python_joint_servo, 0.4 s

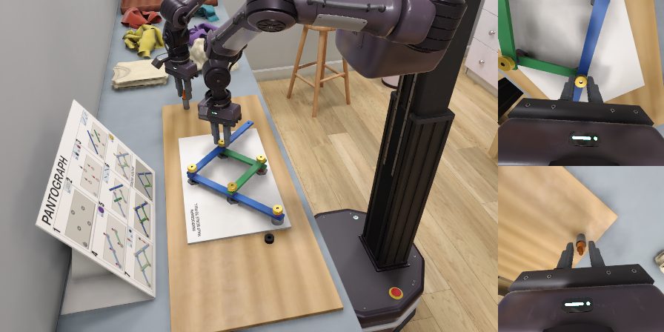R joints 95 43 -125 72 -61 13 81, 556 -344 847, 0 0 -100, 65 -76 0, 29. L joints 102 -5 -130 82 -51 16 -127, 467 -37 853, 0 0 -100, 81 -58 0, 23. Torso joints 754. Base. Camera 540 924 1541, -12 -77 -63, -98 18 -3
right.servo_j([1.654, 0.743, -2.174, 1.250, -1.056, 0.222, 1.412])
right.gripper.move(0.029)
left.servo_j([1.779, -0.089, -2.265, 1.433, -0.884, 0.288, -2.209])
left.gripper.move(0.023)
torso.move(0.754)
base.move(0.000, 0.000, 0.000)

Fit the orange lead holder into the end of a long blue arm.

right.servo_j([1.656, 0.744, -2.174, 1.249, -1.058, 0.224, 1.410])
right.gripper.move(0.000)
left.servo_j([1.779, -0.092, -2.265, 1.430, -0.886, 0.292, -2.209])
left.gripper.move(0.037)
